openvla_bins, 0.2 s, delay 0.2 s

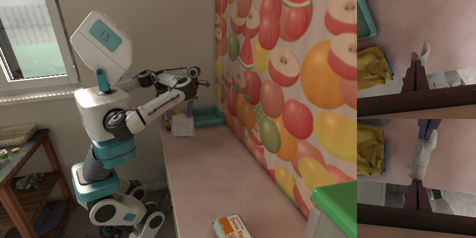R -57 -6 1256, 20 88 42, 15 40 -90, 2. L 65 -27 1266, -9 91 40, 14 41 -90, 2. Base. Camera 701, -8 -90 -43

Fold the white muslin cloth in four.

137 124 126 124 105 115 9 131 120 136 125 104 113 0 128 128 128
